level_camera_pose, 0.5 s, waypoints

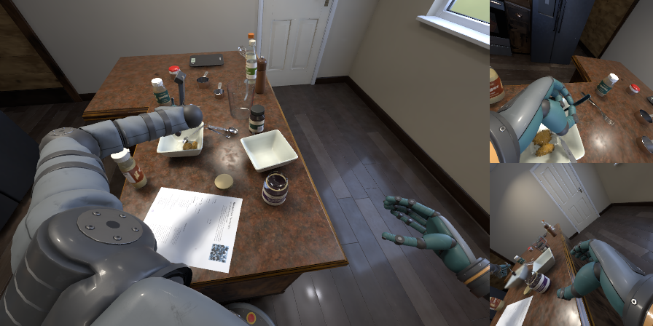R 333 423 192, -85 26 46, 48 0 88, 83, tips 15 -2 124, 21 96 125, 4 96 125, -12 97 122, -28 97 106. L -253 417 588, -2 56 83, 100 -5 7, 0, tips 18 -37 106, 19 -53 108, 6 -44 68, -10 -41 61, -22 -40 55. Camera 1470, 0 76 65, 100 0 0
R583606298415526546548500588083t500500500i500500500m500500500r500500500l500500500 L437604397498556583600495507000t500500500i500500500m500500500r500500500l500500500

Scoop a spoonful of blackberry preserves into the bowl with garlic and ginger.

Rr500501500 L436607394501542591600493503000t501495497i500503499l501500499
